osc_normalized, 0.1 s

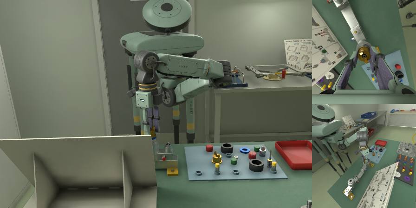R 641 -234 1017, 0 0 -100, -70 71 0, 31. Base. Camera 1548 -450 1425, -92 24 -32, 27 96 -5

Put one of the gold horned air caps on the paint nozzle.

[0.000, 0.000, -0.003, 0.000, 0.000, 0.000, 0.31, 0.000, 0.000, 0.000]
